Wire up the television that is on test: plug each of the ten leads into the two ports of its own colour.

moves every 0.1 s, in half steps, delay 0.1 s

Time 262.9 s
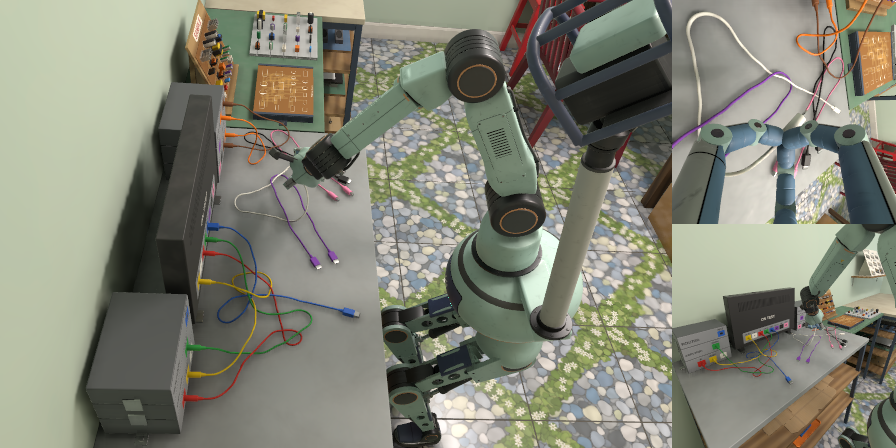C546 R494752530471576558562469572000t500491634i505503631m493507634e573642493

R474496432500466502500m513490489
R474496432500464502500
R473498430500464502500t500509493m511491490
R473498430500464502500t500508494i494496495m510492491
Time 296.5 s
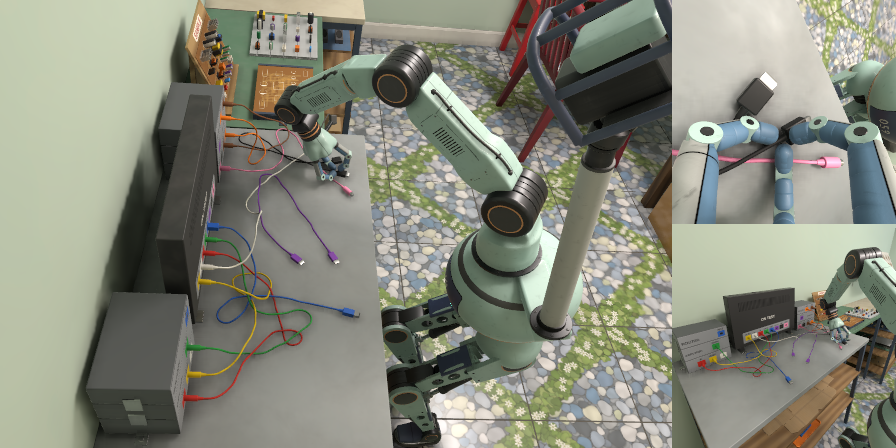C546 R523777566553585499541474413013t500485633i513507632m488507631e547673527

Rm496502503
hold
R502502498t500505500i496498500m502499502
Rm503498501
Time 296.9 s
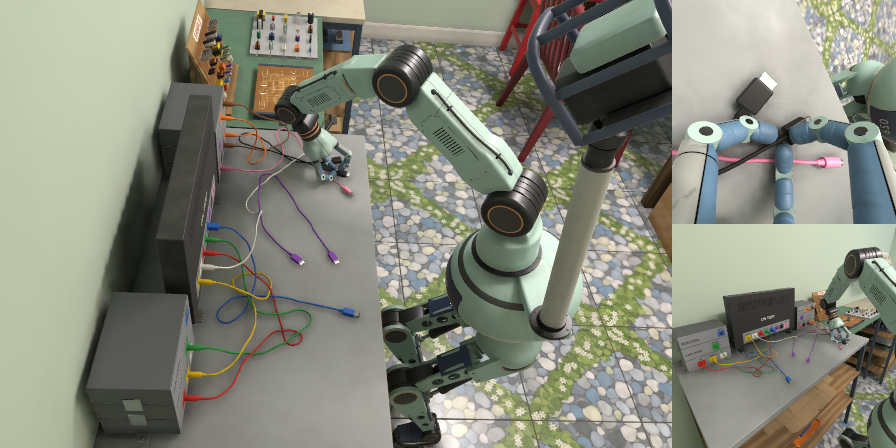C546 R523777566552585499542474413013t500485633i513507632m488507632e547672527

Rt500505500i496498500m504498501
Rt500505500i501500500m504497500
Rt500500499i501500500m505497500
Rt500501499i499499500m501499499
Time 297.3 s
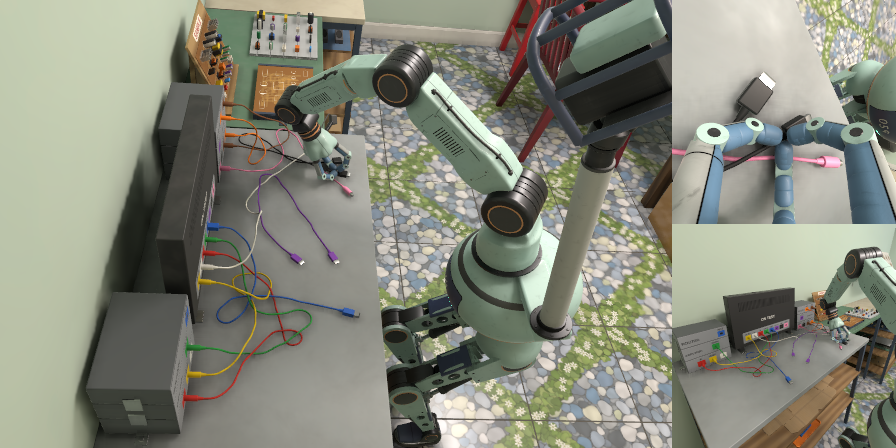C546 R523777566553585499541474413006t500490633i511506632m491505634e547672527

Rt500503498i495497498m504498497
Rt500505498i494497497m505497496
Ri494497497m505497496
Rt500504497
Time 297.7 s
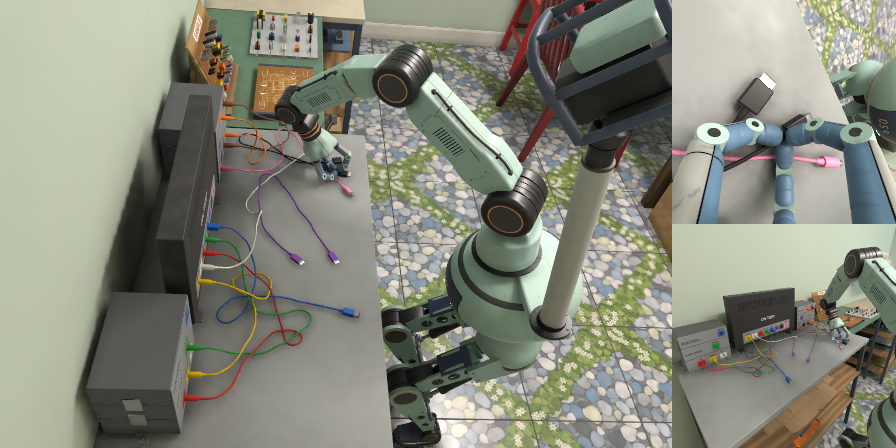C546 R523777566553585499541473413003t500490633i508504631m492506633e547672527

Rm505496496
R502494500t500503498
R502488500
R500480500m504496497
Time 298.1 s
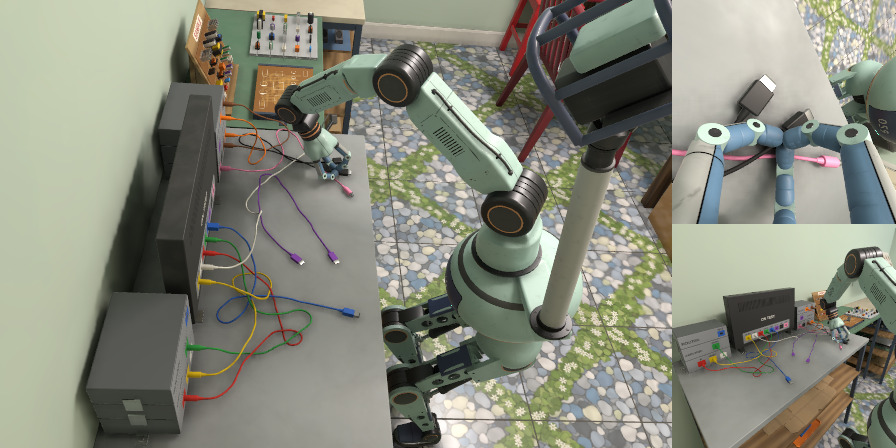C546 R524776566553585499541473413002t500491632i506504630m492506633e548672527

R500474500t500502499i500500501m503497498
R500466500
R500462500
R498460502
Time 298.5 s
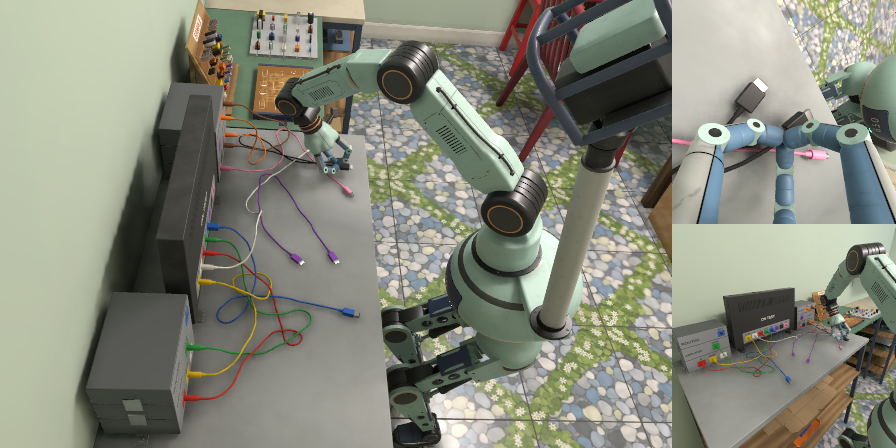C546 R524769566552585499541474413002t500491633i507504631m492506633e550668526

R500462500
R500476500i499500500m504497497
hold
hold
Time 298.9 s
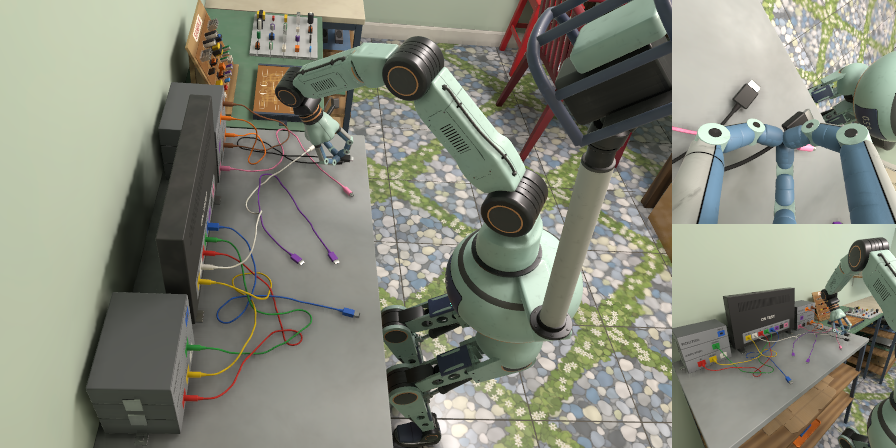C546 R523764566553585499541474413002t500490633i507504631m492506633e551666525

hold
hold
R498488500503514508500t500505497i497498498m506495495
R498478502504526517500t500506496i495497496m508494493
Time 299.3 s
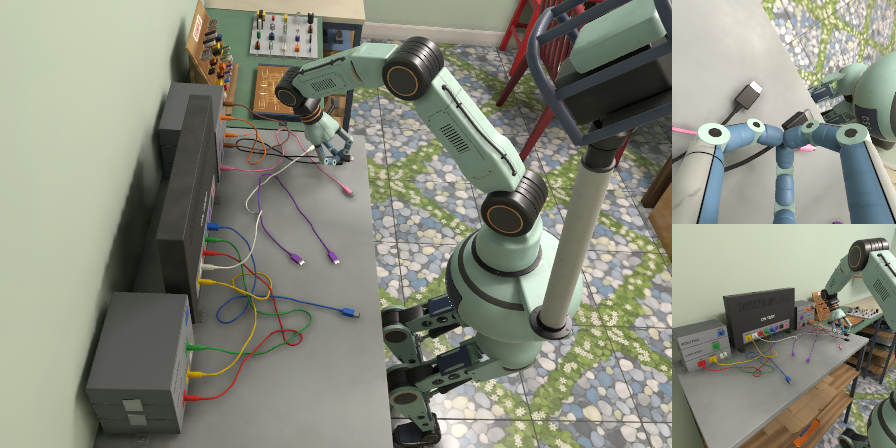C546 R523763566550586498538475411002t500491633i506504631m492506633e552665525

R498476502506530519500
R492480501506532519500t500506496
R490484501504532519500
R490486503502532518500
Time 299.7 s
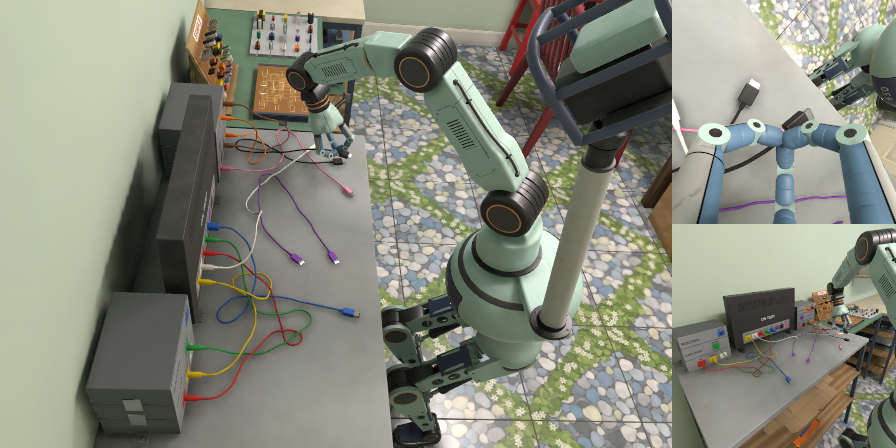C546 R521759566536593491519483403001t500491633i506503630m493506633e558659524

R490484503502532516500
R490488501502532516500
R488490500502534516500
R488490502500534516500
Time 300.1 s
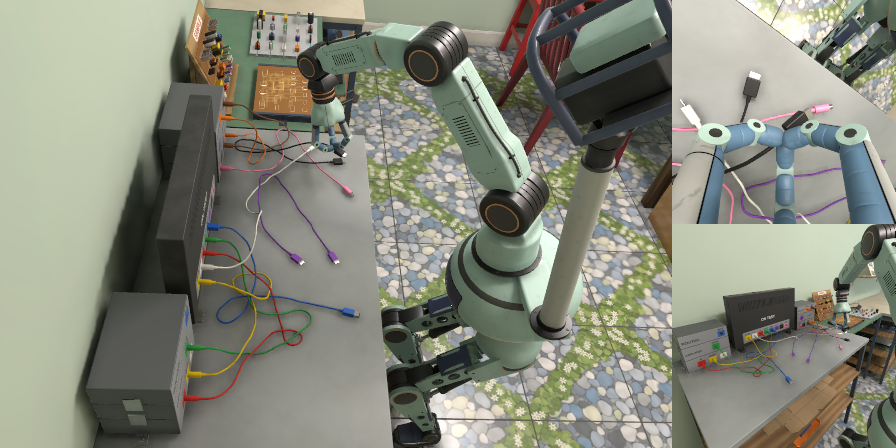C546 R518756566521597485496485401001t500491633i506503630m493506633e562656524

R488492502498534514500
R488492500498534514500
R486494500498534514500
R486494500498534512500
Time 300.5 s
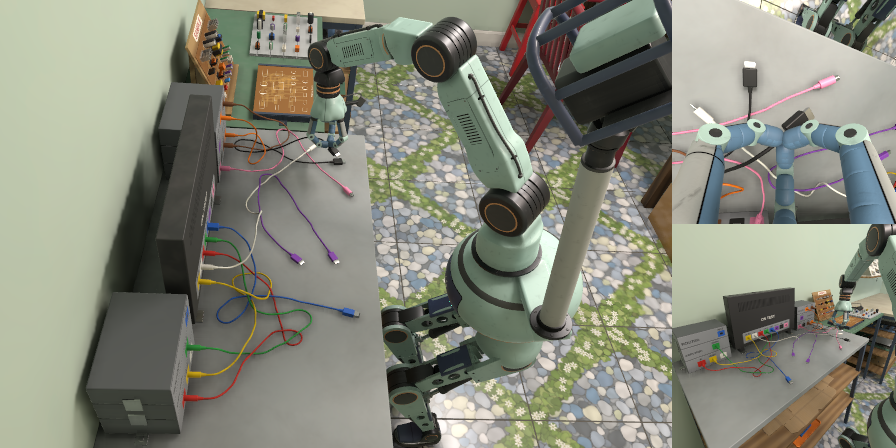C546 R515754566504598480469482407001t500491633i506503630m493506633e566653525

R486496502497534512500
R486496502497534512500
R486498502495534511500
R486498500495534511500
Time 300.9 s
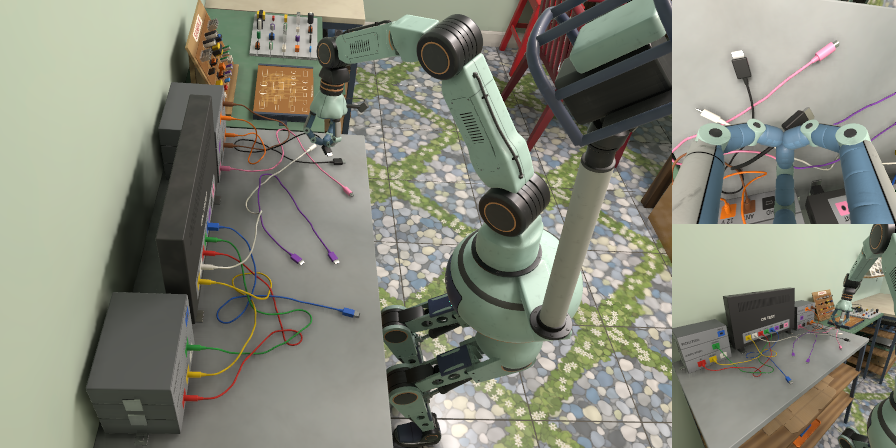C546 R511753567492597477450476416001t500491633i506503630m493506633e568652525

R486500500495534509500
R484500500493536509500
R484500502493536509500
R486500502493534509500
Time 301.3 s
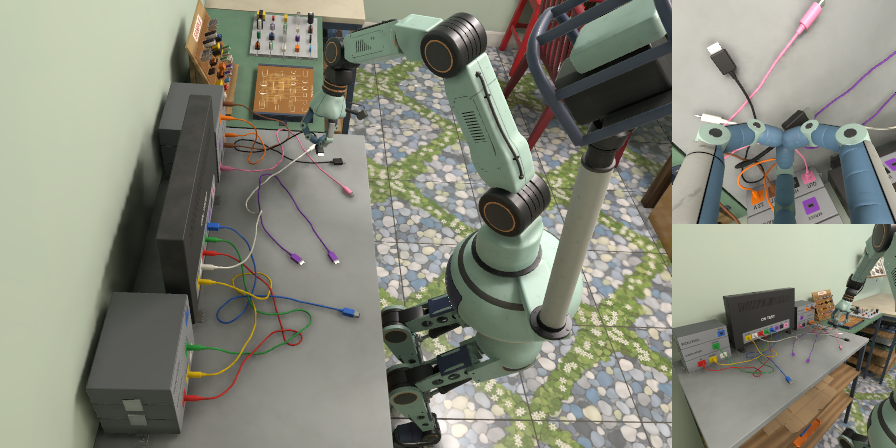C546 R507753567479595477432469434001t500491633i506503630m493506633e569651525

R486502500491534509500
R484502500491534507500
R484504502491534507500
R484504502491534507500
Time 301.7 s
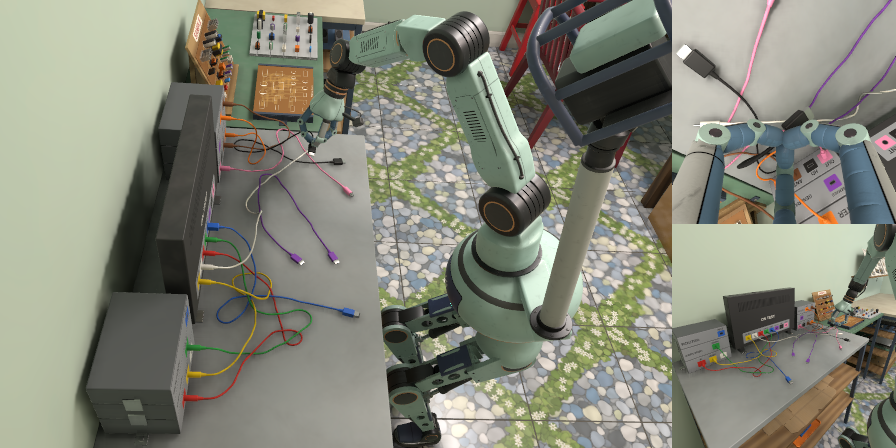C546 R503754567466591477418460459001t500491633i506503630m493506633e570650525

R484504500489534507500
R484506500489534507500
R484508502489534507500
R484508500487534504500
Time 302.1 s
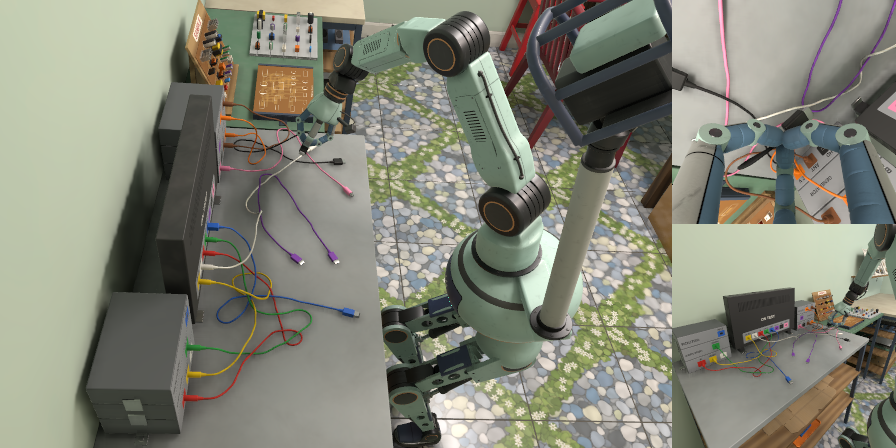C546 R499755567457588479413454482001t500491633i506503630m493506633e570650525

R482508500487534504500
R482508500487534504500
R482510500487534504500
R482510502485534504500
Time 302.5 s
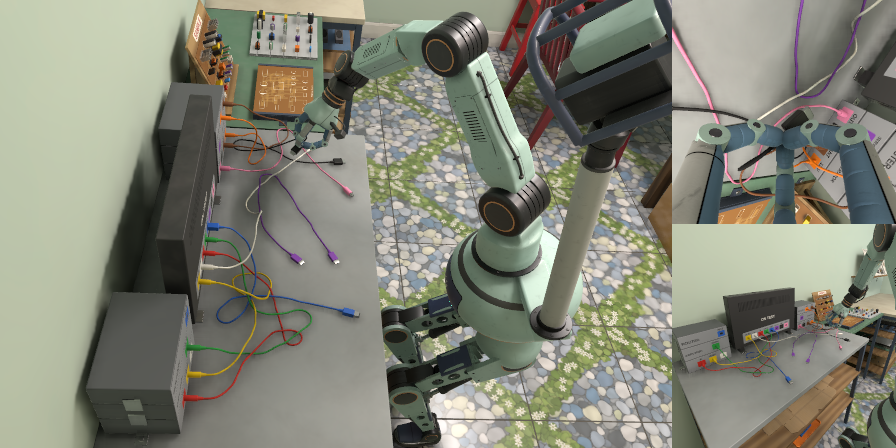C546 R495757567450585483413451510001t500491633i506503630m493506633e569651525

R482510502485534504500
R482512500485534504500
R482514500485532504500
R480514501485532504500
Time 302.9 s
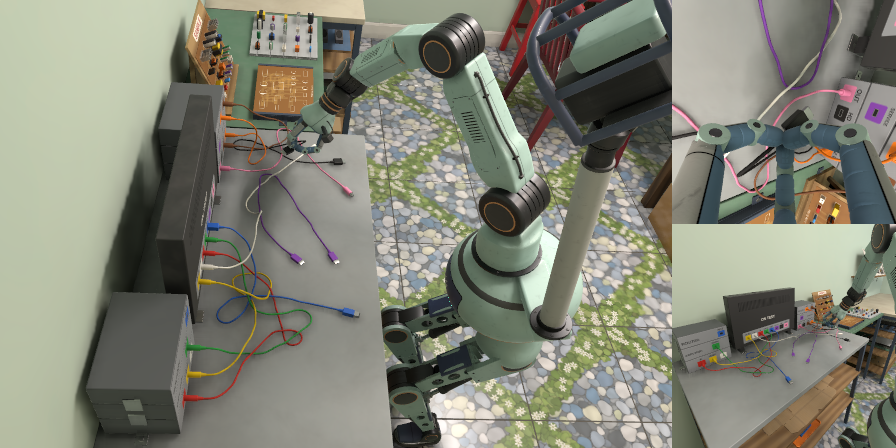C546 R491759567444582487421452537001t500491633i506503630m493506633e568652525

R478516501485534504500
R478516499483534504500
R478516499484532502500
R478518501486532502500
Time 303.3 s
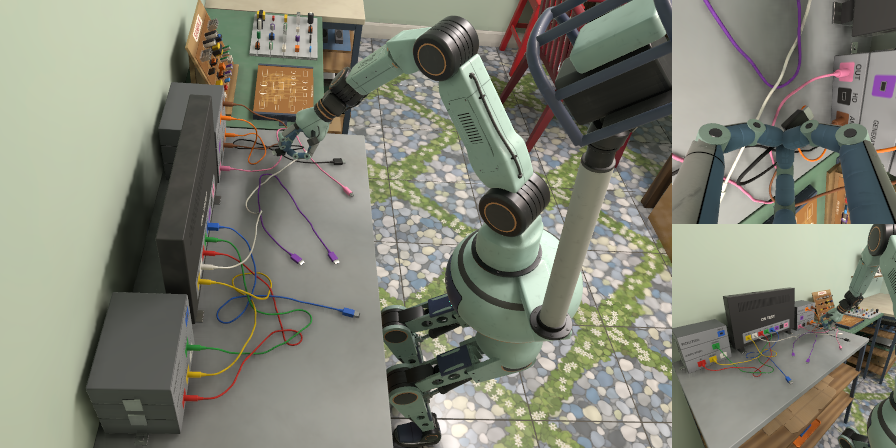C546 R485763568439579492436457564001t500491633i506503630m493506633e565654526

R476522499484532502500
R476522499483532504500
R472524500483534504500
R466526500486530502500
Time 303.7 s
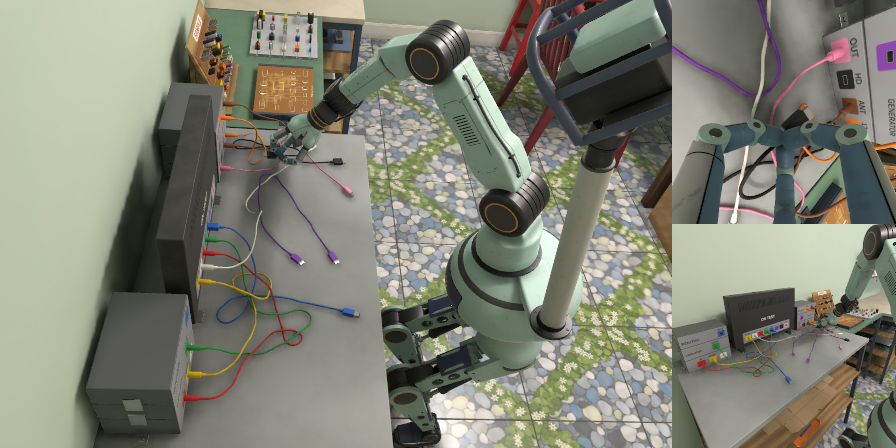C546 R479769568436577498456466583001t500491633i506503630m493506633e561657526

R444520499492518501500
R424514498
R419510500
R429506501t500507495i494497496m509493492
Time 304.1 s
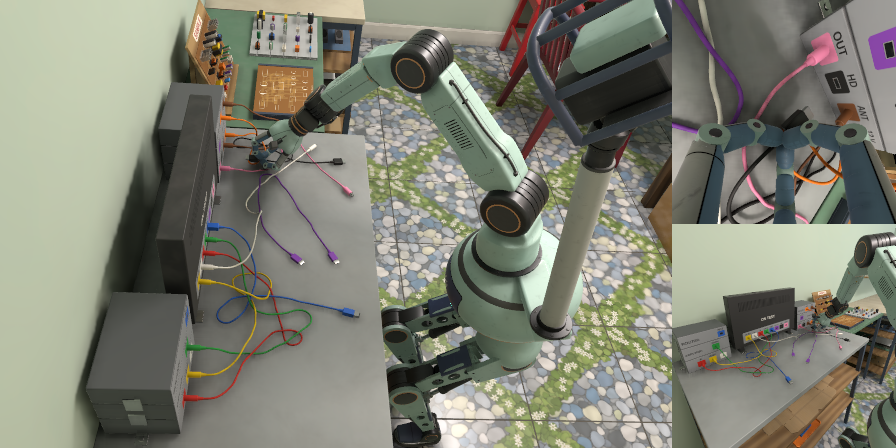C546 R465772567437577499460468586001t500491633i506503630m493506633e554665527

R446502499500500502500t500508495i493497496m510493492
R462500499t500507495i494497496m509493492
R480500501t500506496i495498497m508494493
hold
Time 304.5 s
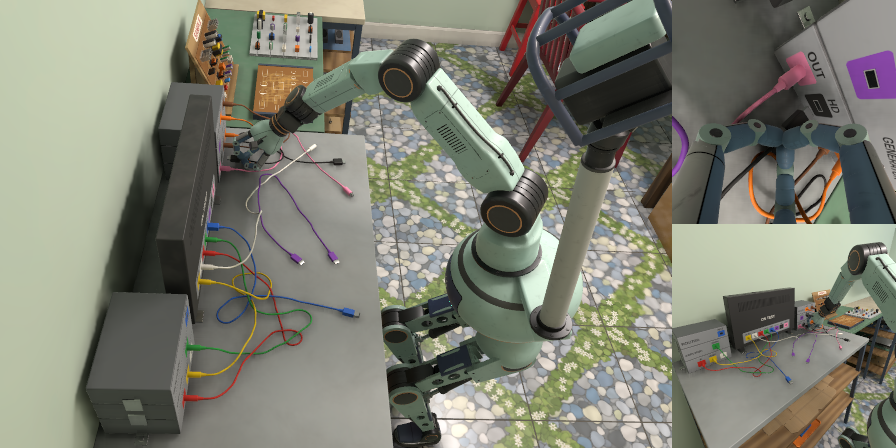C546 R456772567436577499460468586001t500491633i506503630m493506633e550669528

hold
hold
R492500499502502502500
R486500500501504504500
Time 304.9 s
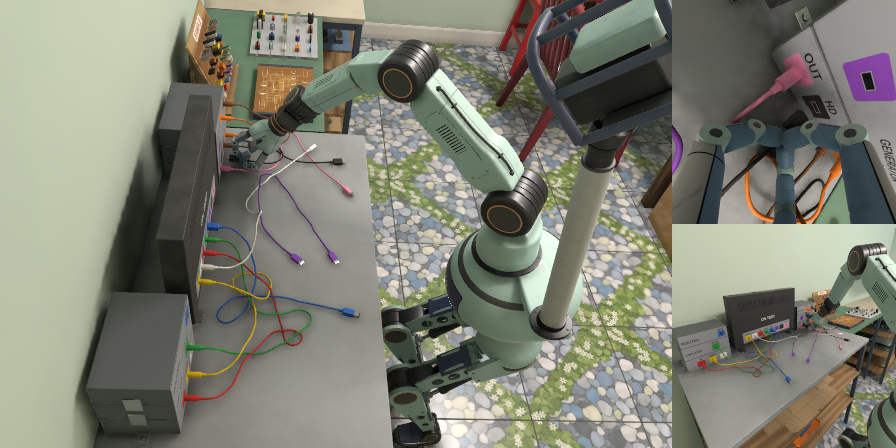C546 R455772567436576499461467586001t500491633i506503630m493506633e550670527

R488504502
R491506505
R493506505
R493504505
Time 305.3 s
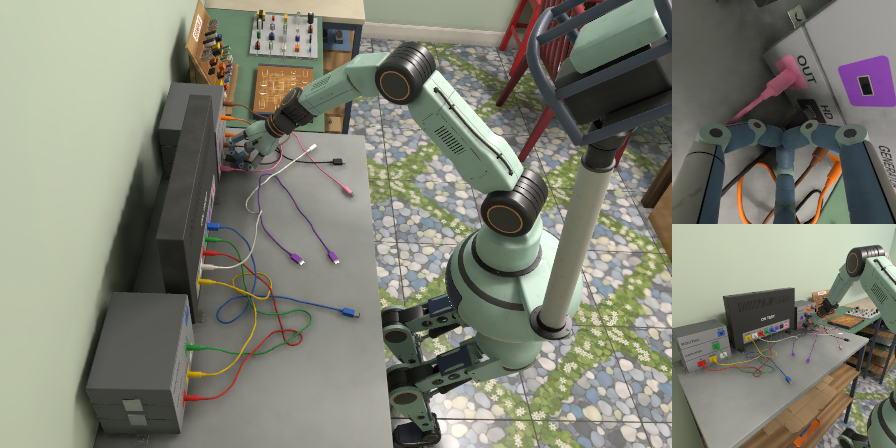C546 R453773568435576500462467586001t500491633i506503630m493506633e548671528

R494500503499500504500
R494496501499500506500t500507495i494497496m510493492
R490492497501500508500t500508494i493496495m511492491
R489488495501500510500t500509494i492496494m512492490
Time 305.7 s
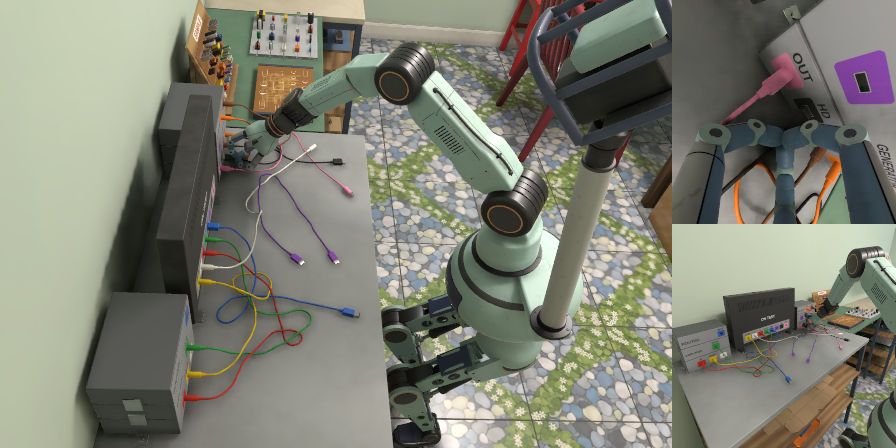C546 R452772568432573500463465586001t500491633i506503630m492506633e548672528

R491490495501500508500
hold
R492498499
hold
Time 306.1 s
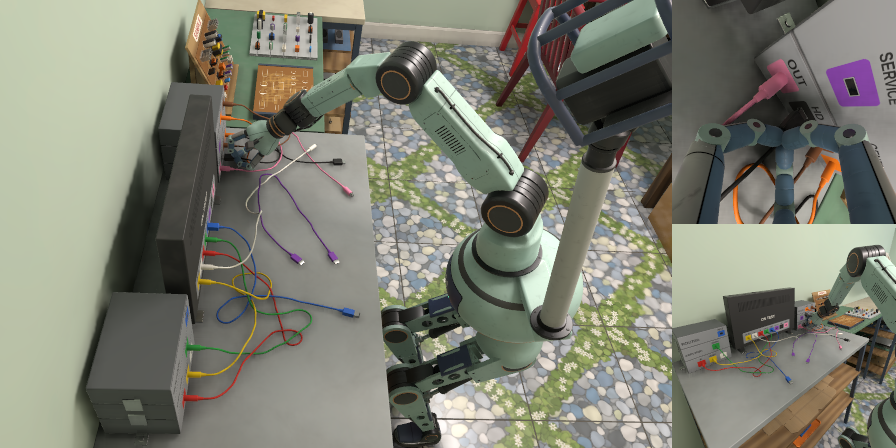C546 R452771568429571501465464586001t500491633i505503630m492505633e549671528

hold
hold
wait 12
R486500496499500508500t500512491i489493490m517490485
R482500498500500516500t500514490i487493489m518489484
